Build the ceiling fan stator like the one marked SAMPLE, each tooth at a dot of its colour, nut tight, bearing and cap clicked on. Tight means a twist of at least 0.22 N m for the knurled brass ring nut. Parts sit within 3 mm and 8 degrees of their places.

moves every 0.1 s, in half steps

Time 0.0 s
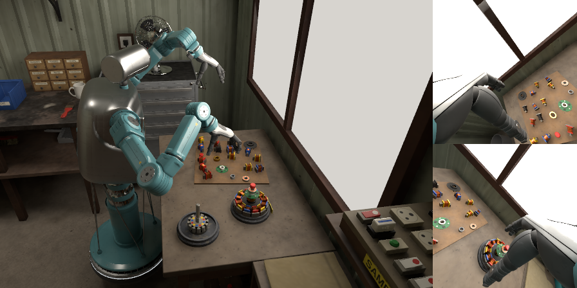C531 R510670511500600500596500527096t515488623i521606624m504606625e452662455 L495629594500600500404500473096t515512623i521394624m504394625e436603649

hold
R500496500 L500496500
R497486499e498488501 L497486499e508502499
R497474499e496474502 L497472499e512498497
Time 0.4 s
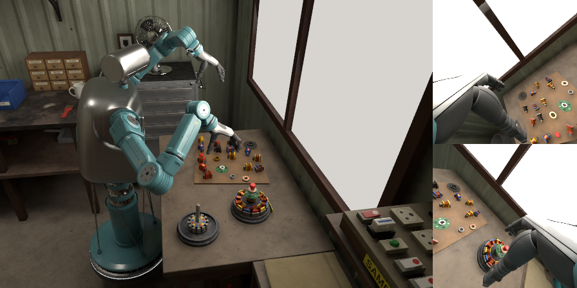C531 R510668511500600500596500527096t515488623i521606624m504606625e452662455 L495627594500600500404500473096t515512623i521394624m504394625e437603649

R497460499e497466503 L497460499e511488495
R498452501e500462506 L497452499e507480491
R501444502e503458507 L498446501e502474488
R502448499499500498500e503460507 L500448500e500472489
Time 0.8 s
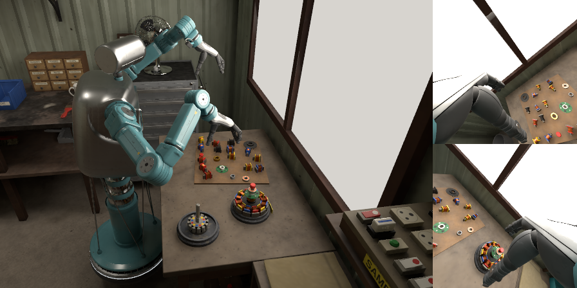C531 R509657511500600500596500527096t515488623i521606624m504606625e452653456 L494616594500600500404500473096t515512623i521394624m504394625e438599647

R500454500e498462505 L500454500e498470490
R500456500e498460505 L500456500e499470492
R500456500e498458505 L500456500501500497500e499470492
R500456500e497458503 L502458499e497468493
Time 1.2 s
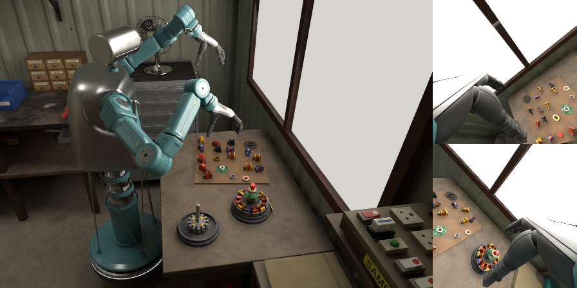C531 R509647511501600500596499527096t515488623i521606624m504606625e452645458 L494606594501600500404501473096t515512623i521394624m504394625e438592645

R500458500e497460503 L502460499500500500500e497470493
R500460500e498462505 L500460500e499470492
R501458502e498460505 L500458500e498470490
R501460502e497460503 L501460502e499470492
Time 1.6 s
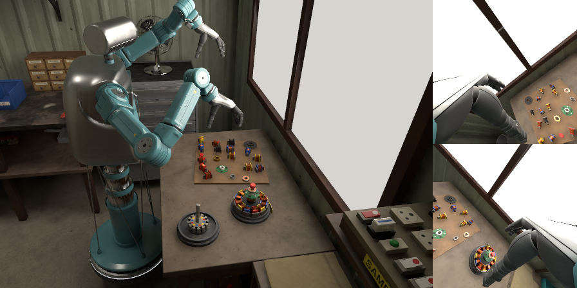C531 R509638511501600500596499527096t515488623i521606624m504606625e452636459 L494597594501600500404501473096t515512623i521394624m504394625e438586643

R502462499e497462503 L503462501e499472492
R502462499501500502500e497464503 L502462499e501474491
R500462500e498462505 L502462499e502474490
R500466500e494460500 L503468501e503478492
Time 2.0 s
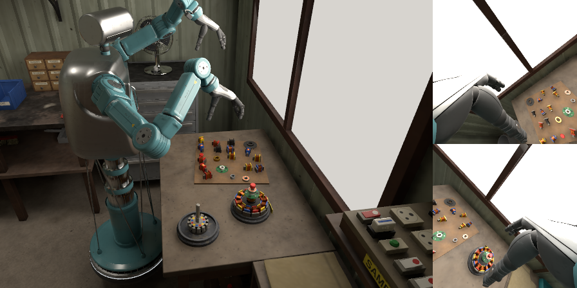C531 R510630511500600500596500527096t515488623i521606624m504606625e452628460 L495589594501600500404501473096t515512623i521394624m504394625e438580641

R502476499e493468499 L503478501e506486493
R503490501 L503488501e508500492
Le506504493
L500500500501500502500
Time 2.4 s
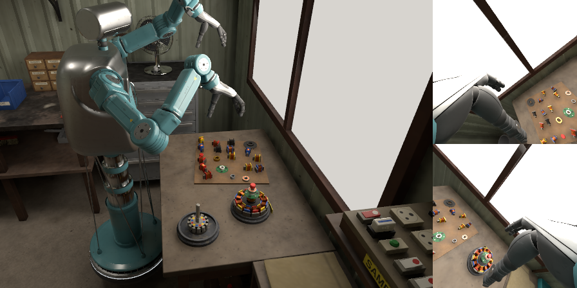C531 R510628511500600500596500527096t515488623i521606624m504606625e451624459 L495587594500600500404500473096t515512623i521394624m504394625e439579640

hold
hold
hold
L500500500 B500499497
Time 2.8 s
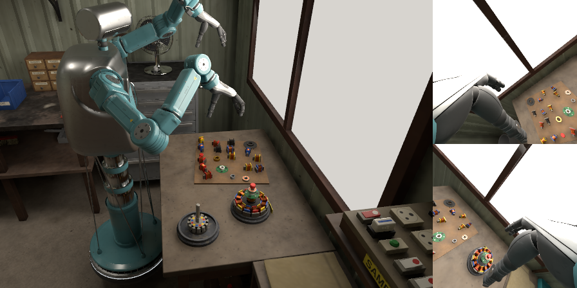C531 R510628511500600500596500527096t515488623i521606624m504606625e451624459 L495587594500600501404500473096t515512623i521394624m504394625e439579639

B501496489
B503492479
R500500496 B504489468
L502500495500500500500 B504485459
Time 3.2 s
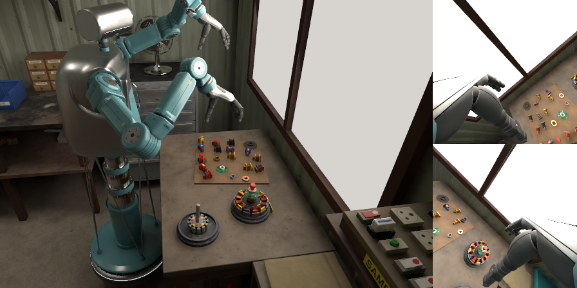C531 R507628498500600500598500519096t515488623i521606624m504606625e446624452 L499587582500600500402500481096t515512623i521394624m504394625e445579633

B505482451
B506480444
B506477437
B506475431
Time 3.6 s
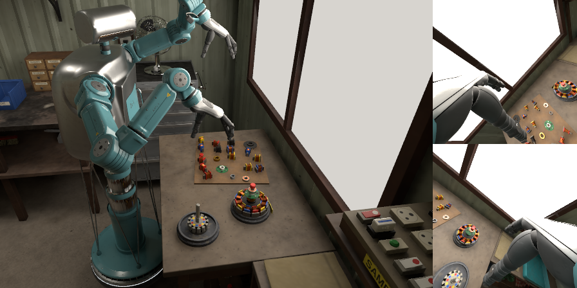C531 R496628467500600500600500501096t515488623i521606624m504606625e429624434 L503587551500600500400500499096t515512623i521394624m504394625e459579612

B506474427
B507473424
B507472422
B507471422
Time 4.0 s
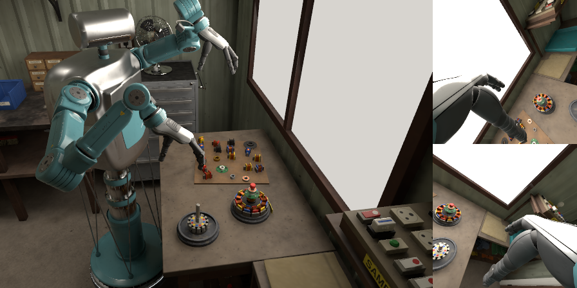C531 R474628430500600500597500478096t515488623i521606624m504606625e401623415 L500587510500600500403500522096t515512623i521394624m504394625e471579581

B507472423
B507473425
B507474429
B506476434
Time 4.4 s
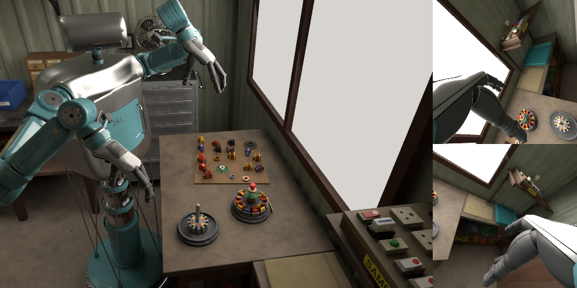C531 R445628400500600500590500456096t515488623i521606624m504606625e370623402 L489587472500600501410500544096t515512623i521394624m504394625e477579547

B506478439
B505481446
B504484454
B504487463
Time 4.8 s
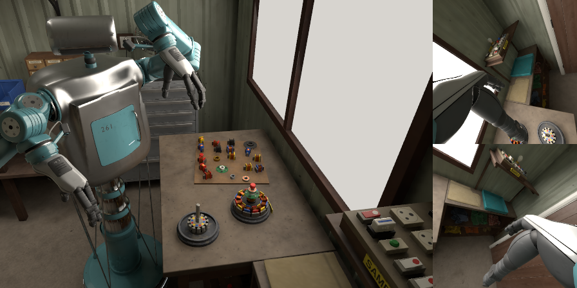C531 R421628384500600500582500442096t515488623i521606624m504606625e345624398 L476587448500600501418500558096t515512623i521394624m504394625e475579523

B503490473
B502494482
B501497492
hold
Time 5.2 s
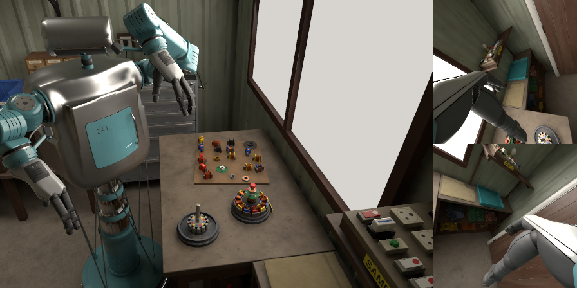C531 R413628380500600500579500439096t515488623i521606624m504606625e336624397 L471587442500600500421500561096t515512623i521394624m504394625e474579514

hold
hold
hold
hold
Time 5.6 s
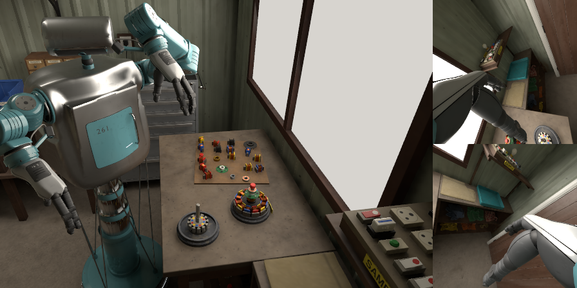C531 R414628380500600500579500439096t515488623i521606624m504606625e337623397 L471587442500600500421500561096t515512623i521394624m504394625e474579514

E510499
E530498
E558497
E588496
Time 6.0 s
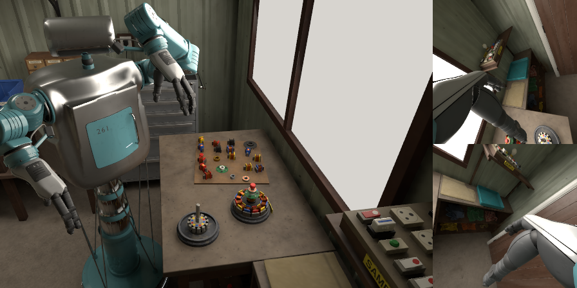C531 R414628380500600500579500439096t515488623i521606624m504606625e337623397 L471587442500600500421500561096t515512623i521394624m504394625e474579514

E615494
E637493
E653492
E662492
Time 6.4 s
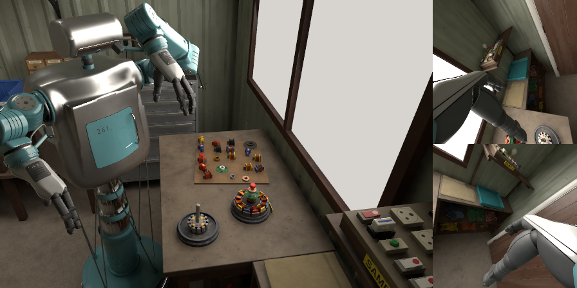C531 R414628380500600500579500439096t515488623i521606624m504606625e337623397 L471587442500600500421500561096t515512623i521394624m504394625e474579514

E662492
E655492
E641493
E621494
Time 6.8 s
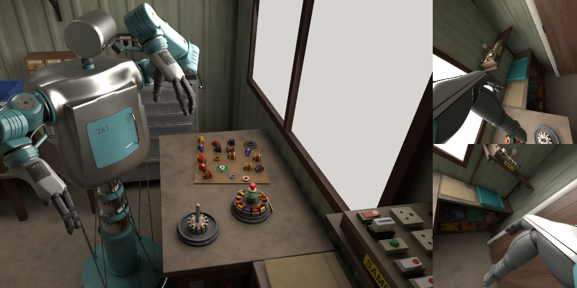C531 R414628380500600500579500439096t515488623i521606624m504606625e337623397 L471587442500600500421500561096t515512623i521394624m504394625e474579514

E594495
E563496
hold
hold
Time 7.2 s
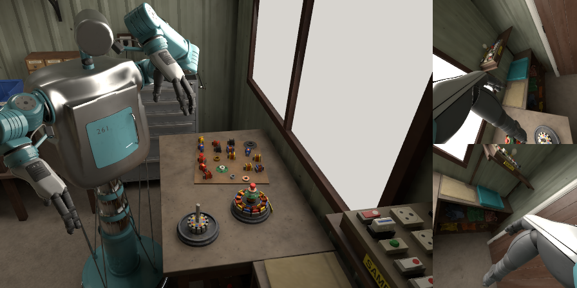C531 R414628380500600500579500439096t515488623i521606624m504606625e337623397 L471587442500600500421500561096t515512623i521394624m504394625e474579514

hold
hold
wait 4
L500502500499502502500
L501508498500504504500
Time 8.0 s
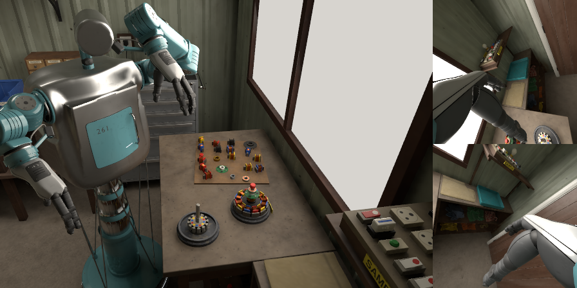C531 R414628380500600500579500439096t515488623i521606624m504606625e337623397 L471587442500600500421500562096t515512623i521394624m504394625e474579514

L503514499501506507500
L505520498501508509500e513528499
L505526498499512513500e517534496
L505532498498514514500e522542500
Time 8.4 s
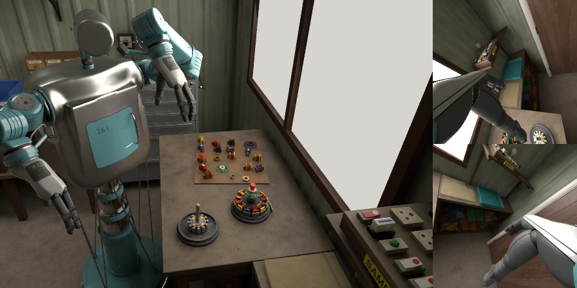C531 R414628380500600500579500439096t515488623i521606624m504606625e337624397 L472591442493600501426494567096t515512623i521394624m504394625e477584514

L509536499499516517500e522548500
L513540501498516521500e522556500
Re500500500 L514544502495516522500e524564504
L518548503495518524500e524572510
